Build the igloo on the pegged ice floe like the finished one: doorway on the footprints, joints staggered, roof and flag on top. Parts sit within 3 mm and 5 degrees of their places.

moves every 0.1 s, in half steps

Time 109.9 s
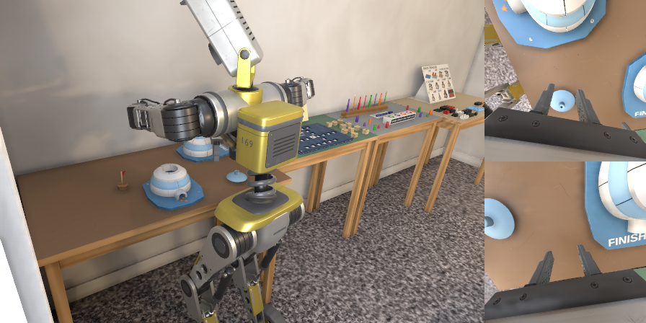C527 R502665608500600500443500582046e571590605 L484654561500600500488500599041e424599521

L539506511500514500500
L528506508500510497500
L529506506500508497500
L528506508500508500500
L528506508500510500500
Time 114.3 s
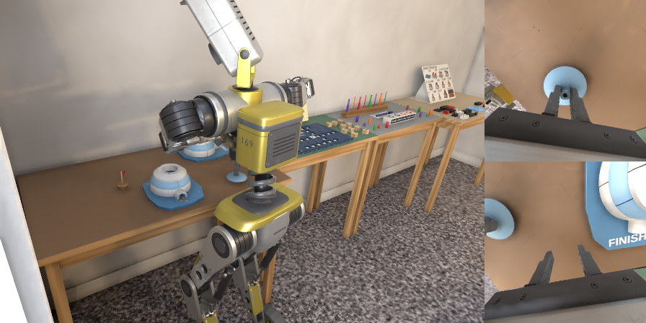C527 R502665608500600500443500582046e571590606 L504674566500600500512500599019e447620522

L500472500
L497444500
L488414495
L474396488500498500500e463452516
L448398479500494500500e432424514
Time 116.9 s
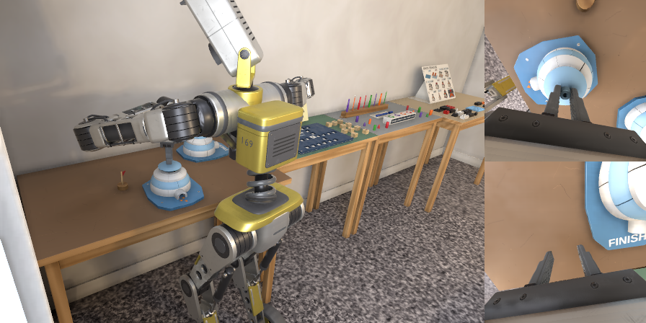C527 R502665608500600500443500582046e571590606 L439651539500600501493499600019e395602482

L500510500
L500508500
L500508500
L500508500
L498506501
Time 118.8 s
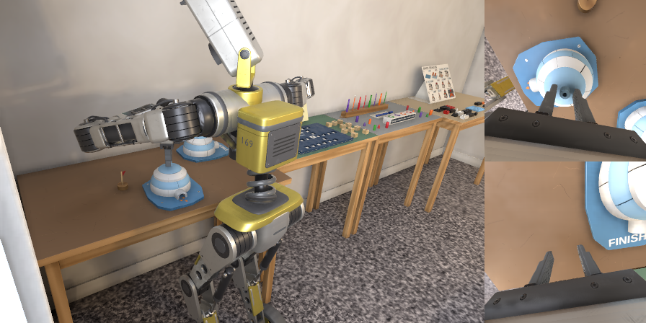C527 R502665608500600500443500582046e571590606 L438651539499600500489500599031e396603482

L449464496500464500500
L422476496500446500500e482476458
L404490496500432500497
L395496495502428499500
L397504494502428499500
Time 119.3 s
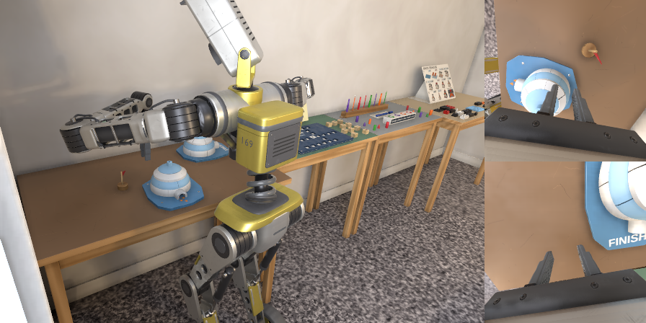C527 R502665608500600500443500582046e571590606 L415647538500600500438500578028e392598471

L397510494500428500500
L404524496500432500500
L417540495501442502500
L439548497500460503500
L467546499500478503500
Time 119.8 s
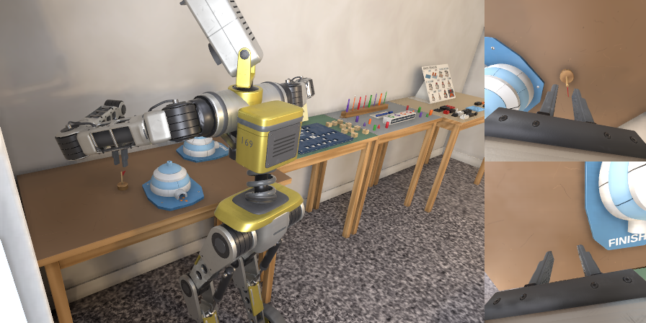C527 R502665608500600500443500582046e571590606 L394654537500600500408500539028e392601465

L490536501
L500522500500498500500
L500510500
hold
hold
L500500500
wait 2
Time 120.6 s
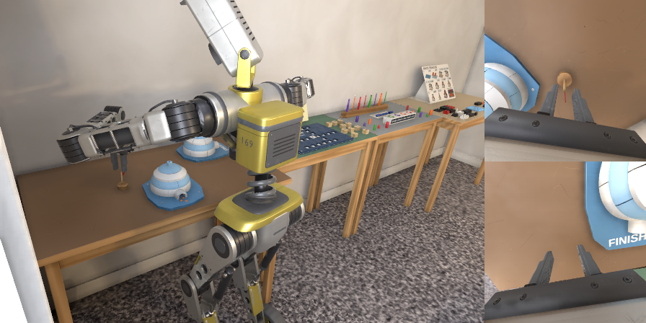C527 R502665608500600500443500582046e571590606 L393660537500600500407500536028e392603465

L500512500500502500500
L500526497
L500532497
L500530500e502504499
L501524502
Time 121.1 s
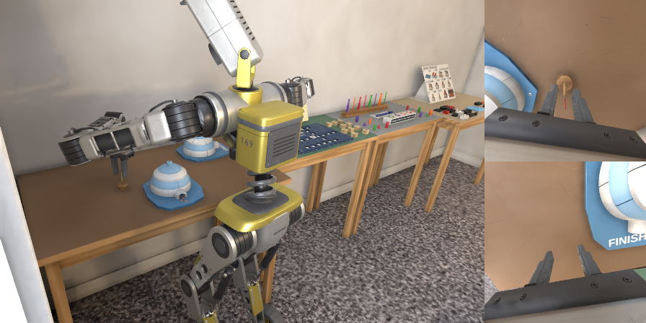C527 R502665608500600500443500582046e571590606 L393666536500600500407500537028e393605464

L500518500
L500510500
L500506500500500500472
hold
hold
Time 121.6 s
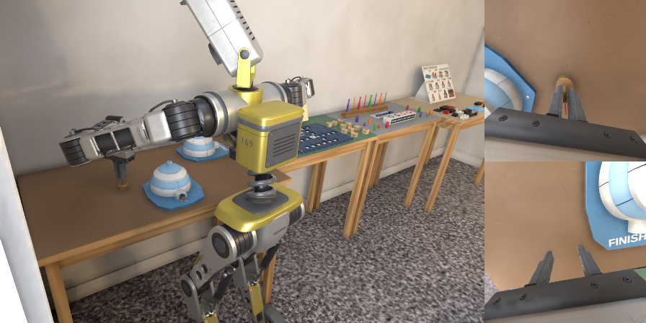C527 R502665608500600500443500582046e571590606 L393669536500600500407500537005e393605465

hold
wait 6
L500498500
L500492500
L500486500
L500478500
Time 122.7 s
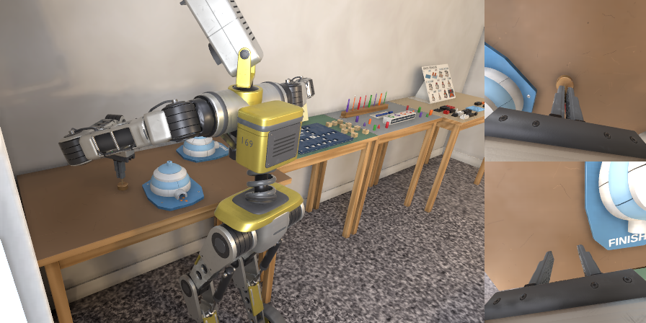C527 R502665608500600500443500582046e571590606 L393667536500600500407500537005e393605465

L500470500
L500460500
L503448500500502500500
L508426501500506500500
L518408500500510500500
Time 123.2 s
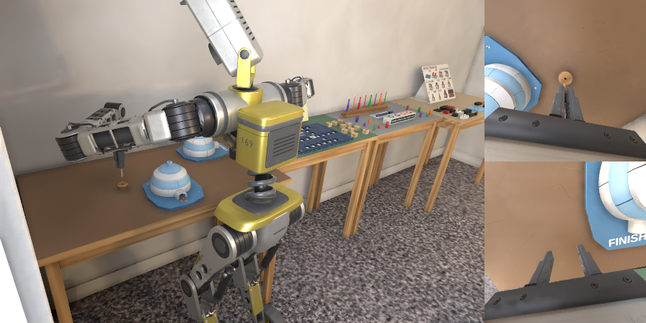C527 R502665608500600500443500582046e571590606 L394657536499600500407499538005e392600464

L535402501500520500500e491460508
L555408502500530497500
L578428504500542497500
L596452504500552500500
L607476505500560500500
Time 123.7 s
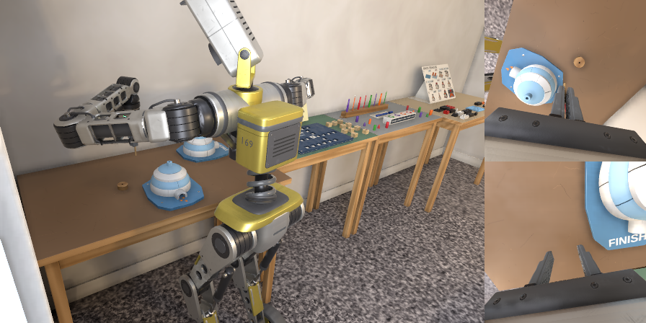C527 R502665608500600500443500582046e571590606 L411633537500600501425499566005e390593469

L610494505500562497500
L603506506500556497500
L590512504500548497500
L566516503502536499500
L541518501502524499500
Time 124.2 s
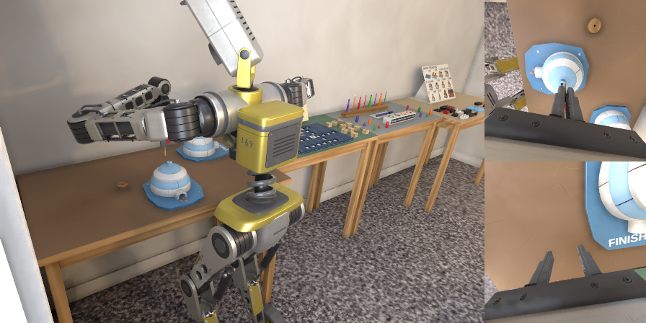C527 R502665608500600500443500582046e571590606 L436634539501600501464499593005e393596482

L520516501
L504510502
L500506500500500500500
hold
hold
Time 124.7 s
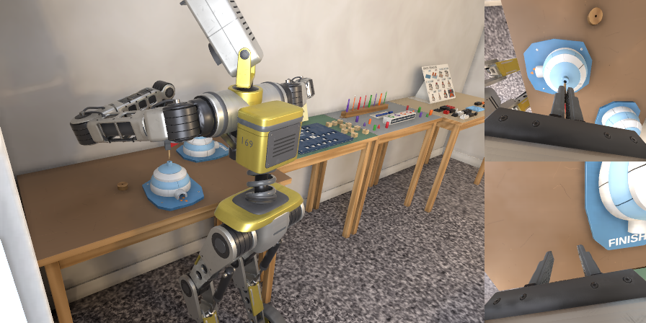C527 R502665608500600500443500582046e571590606 L438636539502600502468499595005e394597483

hold
L498502501500502500500
L498506501498504501500
L498512501498504501500
L501512502
L500512500
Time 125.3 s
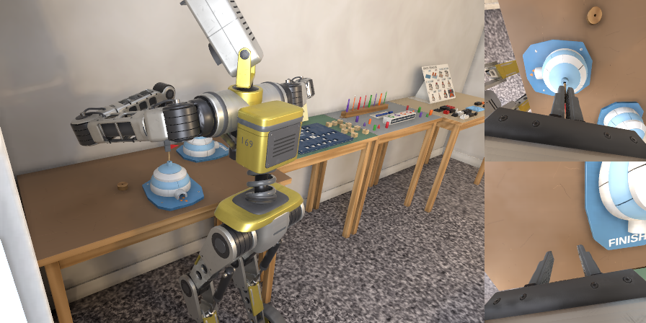C527 R502665608500600500443500582046e571590606 L438638539501600501471500596005e394598483

L500510500
L500510500
L500510500
L500512500
L500512500e497496497
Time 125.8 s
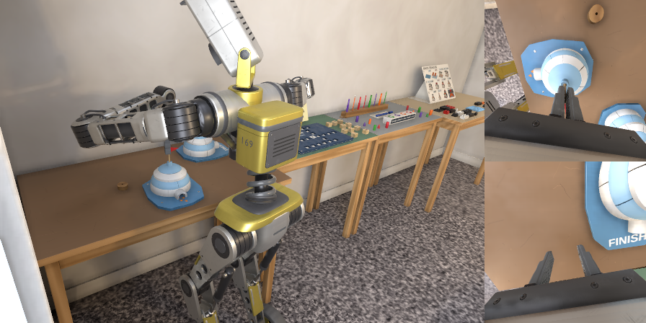C527 R502665608500600500443500582046e571590606 L438641539501600501471500596005e394599482

L499512498e499500496
L499510498e500502497
L500510500
hold
hold
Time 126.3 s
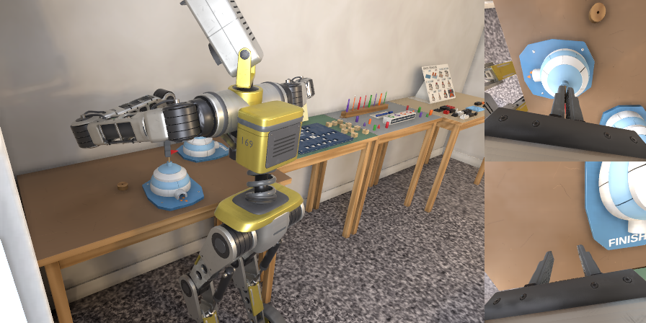C527 R502665608500600500443500582046e571590606 L438644539501600501471500596005e394599482

L500502500500502500520
hold
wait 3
L500498500
hold
L500496500
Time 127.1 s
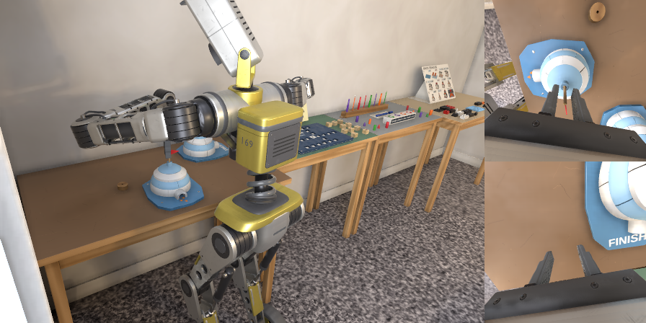C527 R502665608500600500443500582046e571590606 L438644539501600501471500596025e394599482

L500490500
L497470497
L494450490500506500500
L475442468500518500500e482454468
L460450445500532500535e476444436
